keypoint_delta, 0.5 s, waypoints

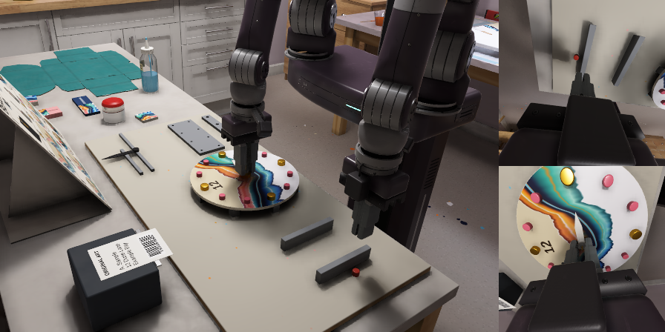R 5 500 829, -1 100 -1, 84 1 54, 15. L 204 467 584, -1 100 -1, -57 0 82, 3. Base. Camera 562, 1 51 86, 100 -3 0

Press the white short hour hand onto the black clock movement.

R501504500505499504493499497 L500500500498500504503500496 B500500500
